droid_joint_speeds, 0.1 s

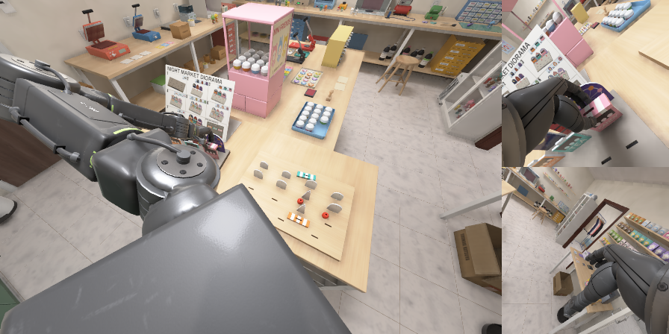R joints 11 103 15 123 78 -57 44, 480 -349 1312, 38 0 -92, 92 0 38, 81, tips 13 -10 103, 18 89 104, 3 90 105, -11 90 102, -24 88 86. L joints 66 123 -114 112 19 -15 84, 219 604 938, 5 2 -100, -81 -58 -5, 21, tips 12 -22 105, 20 -55 106, 5 -56 106, -8 -36 47, -18 -35 43. Torso joints 813. Base. Head 57 54. Camera 91 62 1474, 32 50 -80, 84 -55 0

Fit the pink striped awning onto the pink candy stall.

[0.00, 0.00, 0.00, 0.00, 0.00, 0.00, 0.00, 0.00, 0.000, 0.000, 0.000, 0.000, 0.000, 0.000, 0.000, 0.000, 0.000, 0.000, 0.000, 0.000, 0.000, 0.000, 0.000, 0.05, -0.01, -0.02, 0.03, 0.02, -0.14, 0.06, 0.92, 0.000, 0.000, 0.000, 0.000, 0.000, 0.000, 0.000, 0.000, 0.000, 0.000, 0.000, 0.000, 0.000, 0.000, 0.000, 0.000, 0.000, 0.000, 0.00, 0.00, 0.00]
